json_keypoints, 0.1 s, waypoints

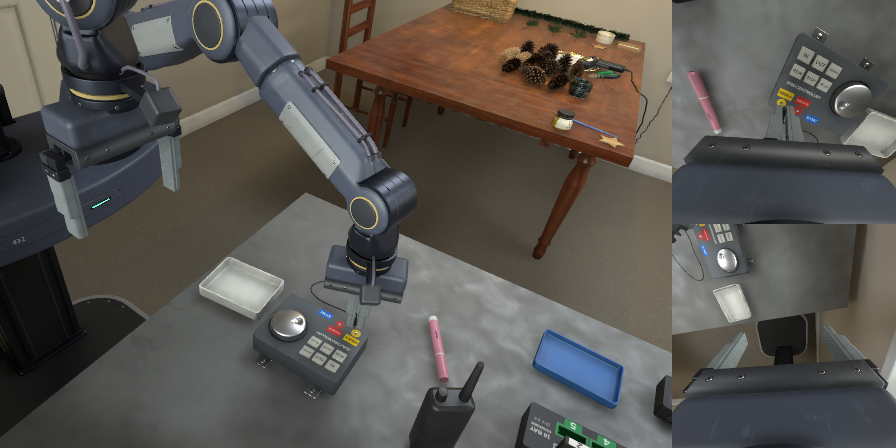R 443 -51 291, 0 0 -100, 0 -100 0, 110. L 654 159 65, 0 1 -100, -91 -42 0, 5. Camera 844 -297 617, -38 69 -61, 82 56 12
{"right": {"points": [443.3, -51.0, 410.9, 443.1, 13.9, 290.9, 443.1, -116.1, 291.0]}, "left": {"points": [654.5, 157.6, 185.0, 642.9, 153.7, 65.0, 665.5, 164.0, 65.1]}}

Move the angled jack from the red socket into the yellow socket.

{"right": {"points": [442.7, -50.6, 410.7, 442.6, 14.4, 290.7, 442.5, -115.6, 290.7]}, "left": {"points": [656.6, 158.0, 183.1, 647.5, 155.1, 63.0, 665.7, 163.4, 63.1]}}
